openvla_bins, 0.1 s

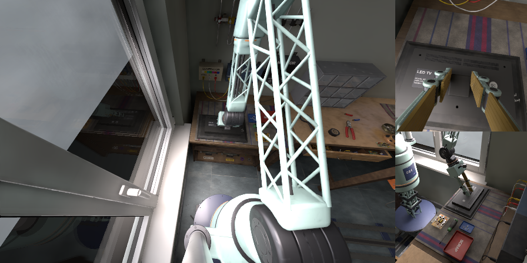R 193 -69 985, 5 1 100, 100 8 -5, 47. Camera 882, 0 -54 -84

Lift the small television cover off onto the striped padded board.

128 121 119 128 128 128 54
